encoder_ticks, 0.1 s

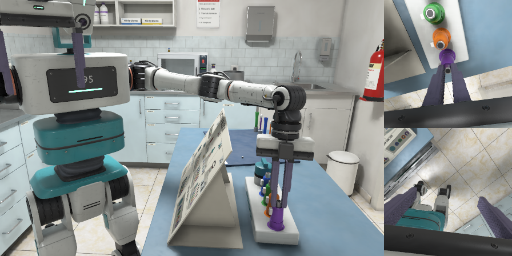R joints 124 34 -76 99 -53 115 -103, 345 -140 405, 0 0 -100, 0 -100 0, 128. L joints 86 23 -75 34 -99 89 -40, 663 285 114, 8 -10 -99, 77 64 0, 14. Torso joints 395. Base. Camera 1002 -264 495, -75 59 -30, 62 79 1
3463,2430,1181,3169,1440,3358,876,128,3024,2306,1199,2431,923,3057,1590,14,395,0,0,2048

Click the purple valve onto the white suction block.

3464,2431,1181,3172,1441,3357,878,128,3026,2309,1199,2438,922,3060,1594,28,395,0,0,2048
